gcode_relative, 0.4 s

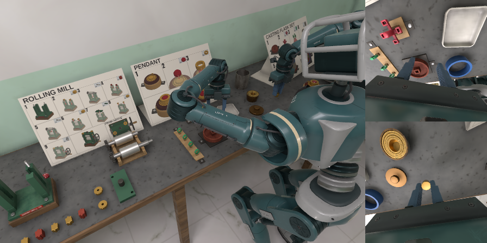R 334 -136 85, 0 0 -100, -1 -100 0, 22. L 382 200 85, -15 10 -98, -50 -87 -1, 56. Base. Camera -256 700 748, 66 -34 -67, -50 -87 -6

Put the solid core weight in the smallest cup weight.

T1 G91 G1 X70.4 Y42.6 Z-1.1 A0.0 B0.0 C0.0 S0.8
